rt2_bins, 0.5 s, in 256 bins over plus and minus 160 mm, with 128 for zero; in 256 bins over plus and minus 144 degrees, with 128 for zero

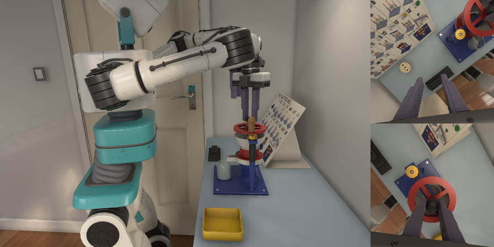R 486 18 256, 0 0 -100, 58 -81 0, 28. L 498 237 308, 0 0 -100, -68 -74 0, 40. Base. Camera 186 -839 495, 6 96 -27, 99 -8 -6

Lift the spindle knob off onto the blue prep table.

0 134 123 146 128 128 121 255 128 128 128 128 128 128 176 128 128 128
